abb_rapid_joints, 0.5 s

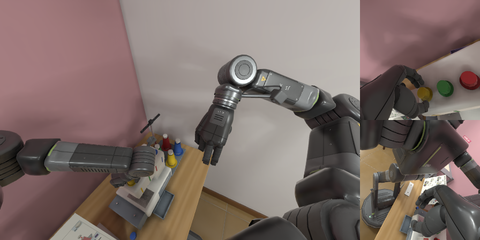R joints 95 64 -71 126 -41 90 120, 232 -191 483, 0 0 -100, -64 77 1, 34, tips 15 22 125, 23 71 126, 7 71 125, -10 40 66, -21 39 59. L joints 91 16 -109 118 70 -108 161, 353 88 273, 0 0 -100, -52 -85 0, 37, tips 15 -21 124, 24 -73 125, 7 -73 126, -10 -40 66, -21 -39 60. Torso joints 399. Base. Camera 72 -31 780, 72 -25 -64, -33 -94 0
T_ROB_R: MoveAbsJ [94.9,64.1,-70.5,125.6,-40.5,90.2,120.3], vmax, fine, tool0;
T_ROB_R: g_MoveTo 33.7;
T_ROB_R: Set_thumb [14.6,22.0,124.5];
T_ROB_R: Set_index [23.4,70.7,125.6];
T_ROB_R: Set_middle [6.9,70.7,125.1];
T_ROB_R: Set_ring [-9.8,40.1,65.8];
T_ROB_R: Set_little [-21.2,39.4,59.4];
T_ROB_L: MoveAbsJ [91.1,15.8,-109.1,118.0,70.3,-108.3,161.5], vmax, fine, tool0;
T_ROB_L: g_MoveTo 37.4;
T_ROB_L: Set_thumb [14.7,-20.7,123.9];
T_ROB_L: Set_index [23.8,-73.0,125.3];
T_ROB_L: Set_middle [6.6,-73.1,125.6];
T_ROB_L: Set_ring [-9.6,-39.8,65.8];
T_ROB_L: Set_little [-21.0,-38.9,59.6];
Set_torso [398.6];
Set_base [0.0,0.0,0.0];

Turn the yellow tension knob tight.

T_ROB_R: MoveAbsJ [95.0,64.1,-70.4,125.5,-40.3,90.4,120.3], vmax, fine, tool0;
T_ROB_R: Set_thumb [14.5,22.4,124.5];
T_ROB_R: Set_index [23.4,70.7,125.7];
T_ROB_R: Set_middle [7.0,70.2,124.6];
T_ROB_R: Set_ring [-9.7,39.7,65.3];
T_ROB_R: Set_little [-21.0,39.5,59.3];
T_ROB_L: MoveAbsJ [92.8,15.0,-111.0,117.7,71.2,-106.3,162.0], vmax, fine, tool0;
T_ROB_L: g_MoveTo 27.1;
T_ROB_L: Set_thumb [14.7,-27.7,124.9];
T_ROB_L: Set_index [23.8,-65.0,125.3];
T_ROB_L: Set_middle [6.6,-65.1,125.6];
T_ROB_L: Set_ring [-9.7,-39.7,65.8];
T_ROB_L: Set_little [-20.7,-38.8,59.6];
Set_torso [397.5];
Set_base [-0.1,-0.1,0.0];
